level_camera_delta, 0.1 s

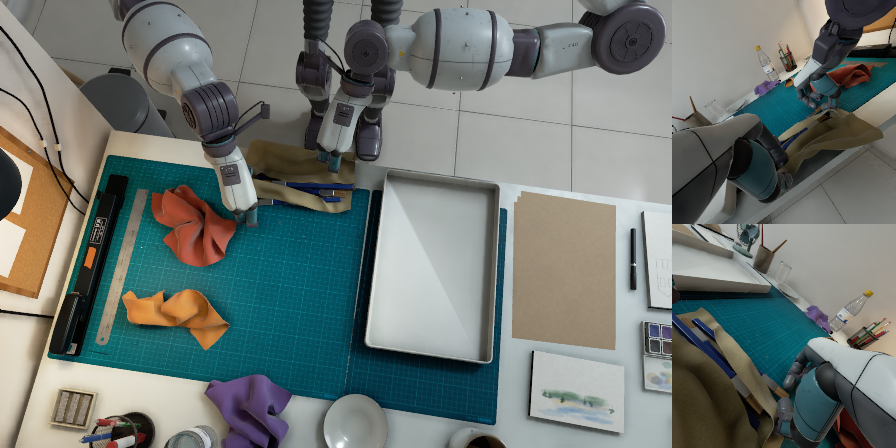R -183 1035 358, -1 100 0, 19 0 -98, 5, tips 24 40 133, 27 76 135, 8 54 93. L -3 991 463, -7 100 -2, 25 3 97, 0, tips 22 -50 151, 29 -69 154, 6 -69 153. Base. Camera 1038, 1 96 29, 100 -1 0

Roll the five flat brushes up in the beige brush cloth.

R500500500500500500498t500502499i500498499m500500498 L500500500t501495498i501505499m500501500 B500500500
